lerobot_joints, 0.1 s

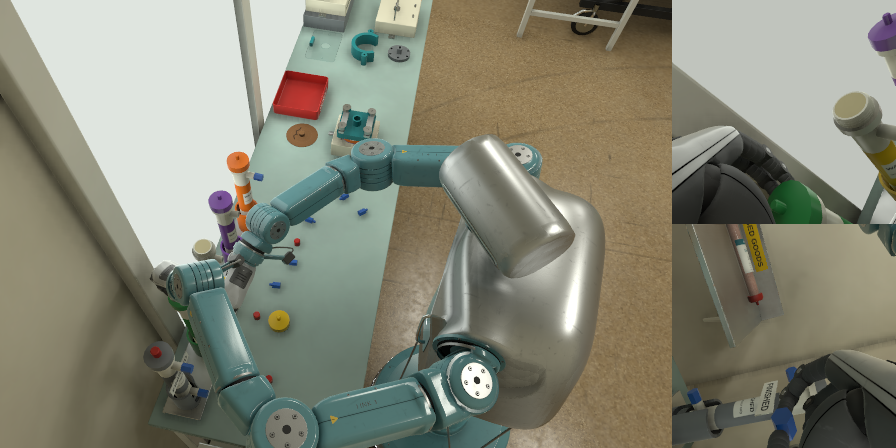R joints 88 -4 -78 63 91 -33 -55, 568 222 227, 47 39 -79, -25 92 31, 3, tips 18 34 106, 23 58 107, 7 45 63. L joints 118 45 -102 89 82 -60 35, 627 226 281, 0 0 -100, -97 22 0, 44, tips 15 -17 124, 22 -75 125, 4 -76 125. Torso joints 258. Base. Camera 194 563 1254, 18 -52 -83, -93 -36 3
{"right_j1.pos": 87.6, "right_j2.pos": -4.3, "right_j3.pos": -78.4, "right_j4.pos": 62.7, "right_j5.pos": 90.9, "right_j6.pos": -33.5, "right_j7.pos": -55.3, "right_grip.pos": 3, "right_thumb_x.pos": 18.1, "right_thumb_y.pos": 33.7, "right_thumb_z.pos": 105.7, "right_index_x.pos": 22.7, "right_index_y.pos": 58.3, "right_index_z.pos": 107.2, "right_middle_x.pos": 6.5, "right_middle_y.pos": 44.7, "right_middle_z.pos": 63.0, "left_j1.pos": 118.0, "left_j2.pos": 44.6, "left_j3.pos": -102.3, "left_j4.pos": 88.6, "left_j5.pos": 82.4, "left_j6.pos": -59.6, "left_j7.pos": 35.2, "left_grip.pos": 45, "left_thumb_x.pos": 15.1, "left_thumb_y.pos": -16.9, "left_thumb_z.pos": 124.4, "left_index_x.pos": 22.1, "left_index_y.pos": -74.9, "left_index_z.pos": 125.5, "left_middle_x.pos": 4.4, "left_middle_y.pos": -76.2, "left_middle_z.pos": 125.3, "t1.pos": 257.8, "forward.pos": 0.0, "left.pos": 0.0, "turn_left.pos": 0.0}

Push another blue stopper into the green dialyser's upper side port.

{"right_j1.pos": 87.6, "right_j2.pos": -4.4, "right_j3.pos": -78.3, "right_j4.pos": 62.5, "right_j5.pos": 91.0, "right_j6.pos": -33.3, "right_j7.pos": -55.7, "right_grip.pos": 0, "right_thumb_x.pos": 18.9, "right_thumb_y.pos": 42.3, "right_thumb_z.pos": 101.6, "right_index_x.pos": 20.3, "right_index_y.pos": 48.8, "right_index_z.pos": 102.2, "right_middle_x.pos": 6.5, "right_middle_y.pos": 44.7, "right_middle_z.pos": 62.9, "left_j1.pos": 118.1, "left_j2.pos": 44.6, "left_j3.pos": -102.2, "left_j4.pos": 88.6, "left_j5.pos": 82.5, "left_j6.pos": -59.7, "left_j7.pos": 35.2, "left_grip.pos": 30, "left_thumb_x.pos": 19.6, "left_thumb_y.pos": -53.1, "left_thumb_z.pos": 113.3, "left_index_x.pos": 20.5, "left_index_y.pos": -51.7, "left_index_z.pos": 119.4, "left_middle_x.pos": 5.3, "left_middle_y.pos": -63.2, "left_middle_z.pos": 121.2, "t1.pos": 257.6, "forward.pos": 0.0, "left.pos": 0.0, "turn_left.pos": 0.0}
